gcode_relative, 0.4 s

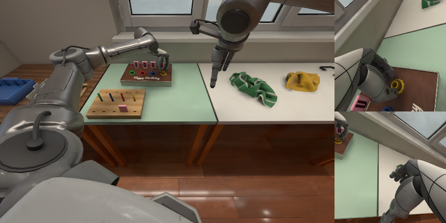R 560 54 246, 0 0 -100, 100 0 0, 104, tips 9 -10 133, 25 112 135, 7 113 135, -11 113 131. L 787 384 77, 1 0 -100, -93 37 -1, 24, tips 15 -31 134, 25 -72 135, 7 -71 135, -11 -46 61. Base. Camera 128 36 487, 60 29 -74, 43 -90 0

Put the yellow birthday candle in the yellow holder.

T1 G91 G1 X-0.3 Y0.1 Z0.2
T2 G91 G1 X-74.0 Y6.3 Z30.9 A-0.1 B0.2 C0.6 S25.0
T2 M100 (ring) 0.1 0.8 4.9
